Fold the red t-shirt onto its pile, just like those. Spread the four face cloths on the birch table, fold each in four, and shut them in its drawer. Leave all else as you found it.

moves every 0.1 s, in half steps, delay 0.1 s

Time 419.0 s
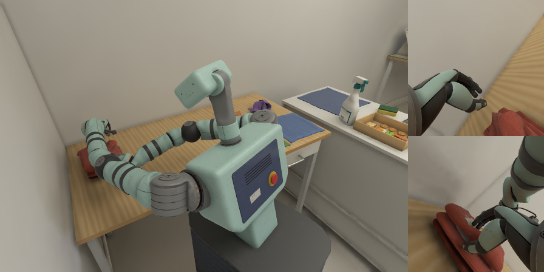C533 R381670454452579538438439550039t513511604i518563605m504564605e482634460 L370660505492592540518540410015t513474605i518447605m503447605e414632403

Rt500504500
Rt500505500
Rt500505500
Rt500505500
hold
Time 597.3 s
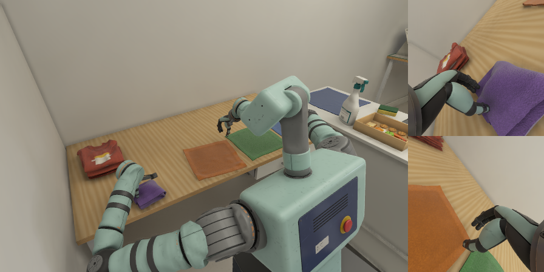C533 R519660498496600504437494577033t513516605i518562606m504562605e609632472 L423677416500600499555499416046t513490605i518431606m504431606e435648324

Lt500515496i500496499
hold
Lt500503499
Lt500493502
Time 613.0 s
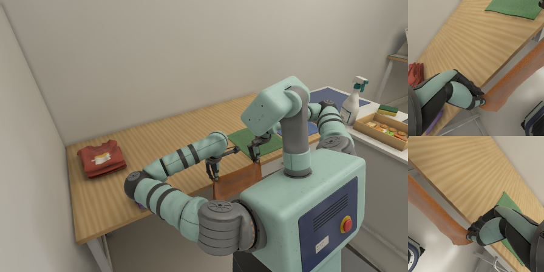C533 R551668449516595473453532583000t514531605i518543606m506541604e624621470 L505668423515595473547469417000t512470605i518459605m503461604e446632378

hold
hold
R493502508 L495504507499500498500
R490510516496500498500 L490510516497500497500
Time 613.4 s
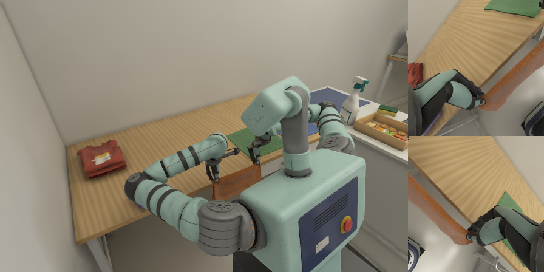C533 R551669449516595473453531583000t514531605i518543606m506541604e624622470 L505669423515595473547469417000t512470605i518459605m503461604e446632378

R486514521495500497500 L486514521495500497500
R485514525496500498500 L486516524495502497500
R484514528496500498500 L484514528495502497500e511532501
R483512529495500497500 L481512531495500497500e513530503
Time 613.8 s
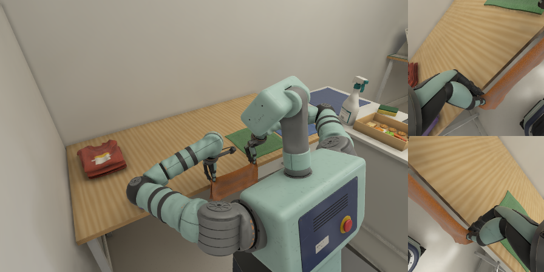C533 R548672454517594469454535582000t514531605i518543606m506541604e623625470 L502672428518594469546465418000t512470605i518459605m503461604e447637377

R480510532495500497500 L481510534496500498500e512524506
R478508536496500498500 L478510536496500498500
R476506540496500498500 L476506540496500498500
R476506543496500498500 L476506540497500497500
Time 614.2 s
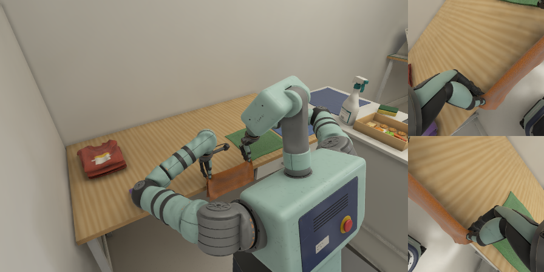C533 R543675462519592465455540580000t514531605i518543606m506541604e620628471 L498675436520592465544460420000t512470605i518459605m503461604e450641379

R476504543496500498500 L477506542497500497500
R476504543e471520503 L476504543
R476504540500500500500e470522501 L474502541500500500500
R476502540 L476502540
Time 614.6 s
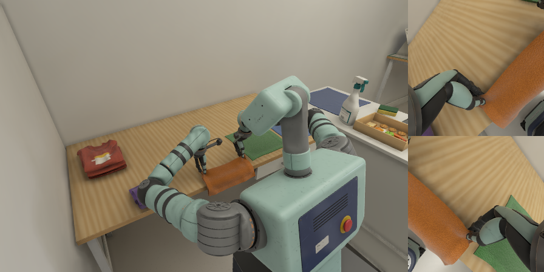C533 R538677472521590462456543578000t514531605i518543606m506541604e614631472 L492677446522590462544456421000t512470605i518459605m503461604e453643382

R476502540 L477502539e526510520
R477502539 L477504539
R478502536 L478502536
R481500534 L481500534
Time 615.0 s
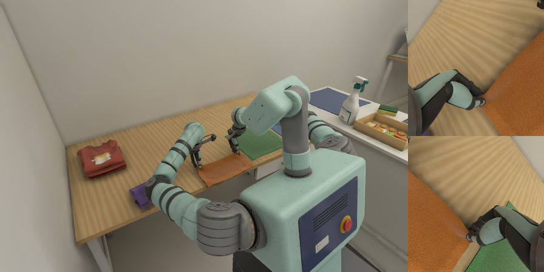C533 R532678481521590462456544578000t514531605i518543606m506541604e608633472 L487679456522590462543456421000t512470605i518459605m503461604e458644386

R481500531 L484500531
R483500529 L484500528
R486498524 L483498524
R488498517 L487498519
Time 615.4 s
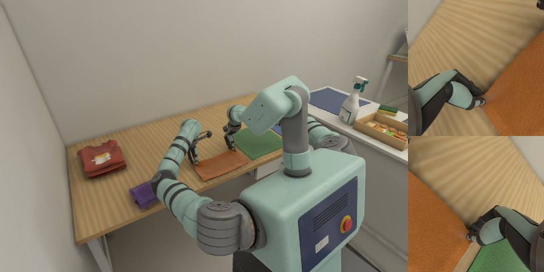C533 R528679489521590462456544578000t514531605i518543606m506541604e603635472 L482679463522590462544456421000t512470605i518459605m503461604e463643391

R495498509 L492496509
R498496501 L500496500
hold
hold
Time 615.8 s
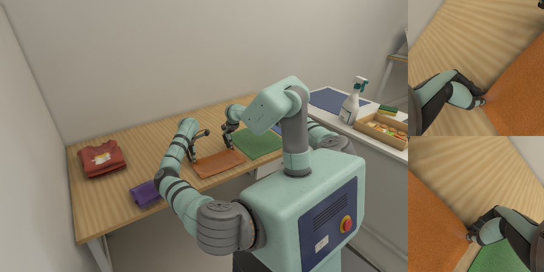C533 R526680492521590462456543578000t514531605i518543606m506541604e600635472 L481680467522590462544456421000t512470605i518459605m503461604e464641392

R499494498t503534482 L499496498t505464481
Rt502524489i498486493m498497497 L499494498t503474488i498514493m501502498
R499494498t499502497i499507500m497511500 L499492498t501496497i500493500m500488500
R499492498t499487500i500518500m499517501 Lt500512499i500481500m500481501
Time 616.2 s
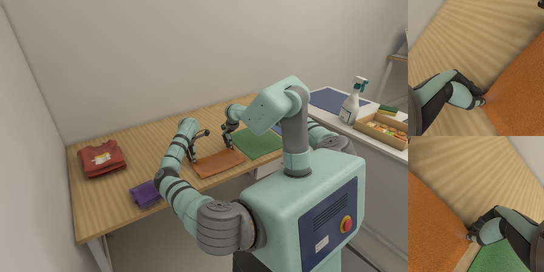C533 R526679492521590462456543578000t514531605i518543606m506541604e600635472 L480679467522590462544457421000t512470605i518459605m503460604e465641392

R500492500t499483500i500518500m498519501 L500494497t501516500i500481501
R500494500t500483501i500517499m499515501 L500494500t501517501i499481499m500484501
R499494498t500492500i500507499m499507500 L500492500t500508500i500492499m500492500
R499494498t500498500 Lt500502500i500498499
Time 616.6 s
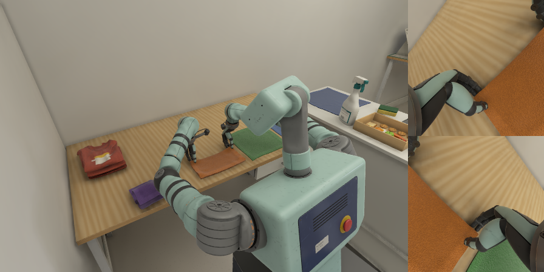C533 R526679493521590462456543578030t513518604i518561606m504560605e600634472 L480679467522590462544457421029t513482605i518439606m503442605e465641393

R500492500i500499500 L499494498
L499494498
R499496498 L500494497
hold
